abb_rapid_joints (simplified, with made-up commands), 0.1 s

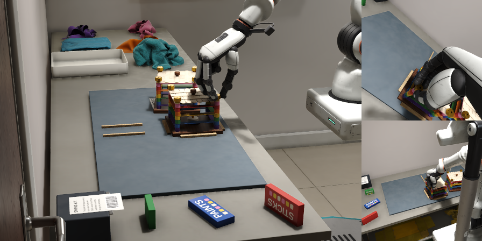R joints 0 -7 136 7 17 -19, 529 32 140, 0 0 -100, 100 8 0, 11, tips 20 50 176, 34 81 178, 8 83 177, -15 61 79, -31 59 72. Torso joints 482. Base. Camera 981 1706 711, -18 -92 -36, -98 20 0
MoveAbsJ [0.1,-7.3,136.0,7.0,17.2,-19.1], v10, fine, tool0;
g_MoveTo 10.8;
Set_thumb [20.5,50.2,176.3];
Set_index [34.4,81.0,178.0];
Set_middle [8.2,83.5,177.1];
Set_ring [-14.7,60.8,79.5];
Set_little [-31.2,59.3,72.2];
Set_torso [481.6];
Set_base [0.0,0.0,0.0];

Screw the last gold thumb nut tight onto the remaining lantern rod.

MoveAbsJ [-1.9,-7.8,136.4,-9.9,17.0,3.0], v800, fine, tool0;
g_MoveTo 0.0;
Set_thumb [23.0,65.9,171.4];
Set_index [32.2,72.7,174.9];
Set_middle [8.0,76.8,174.4];
Set_ring [-15.1,61.4,79.1];
Set_little [-30.3,58.9,72.5];
Set_base [0.2,0.1,0.0];
